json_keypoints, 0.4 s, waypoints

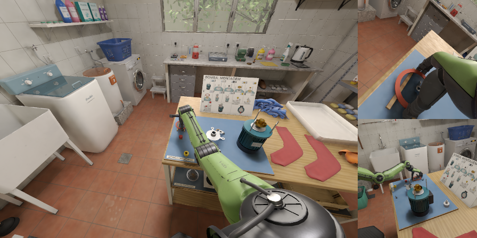R 696 -360 27, 0 0 -100, 88 -48 0, 91, tips 15 -6 124, 23 101 126, 6 98 125, -10 40 66. Base. Head -27 41. Camera 125 -39 640, 67 -35 -65, -46 -89 0
{"arm": {"points": [696.1, -360.8, 147.3, 647.3, -334.1, 27.4, 744.6, -386.9, 27.2], "thumb": [15.0, -6.5, 124.1], "index": [23.4, 100.7, 125.6], "middle": [6.4, 97.7, 125.1], "ring": [-10.0, 40.2, 66.0]}, "base": [0.0, 0.0, 0.000], "head": [-0.477, 0.710]}

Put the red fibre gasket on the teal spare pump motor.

{"arm": {"points": [696.2, -360.8, 147.5, 654.1, -337.8, 27.6, 737.8, -383.4, 27.4], "thumb": [15.1, -0.3, 125.2], "index": [23.4, 99.0, 126.3], "middle": [6.5, 99.0, 125.7], "ring": [-10.0, 40.2, 63.5]}, "base": [0.0, 0.0, 0.001]}
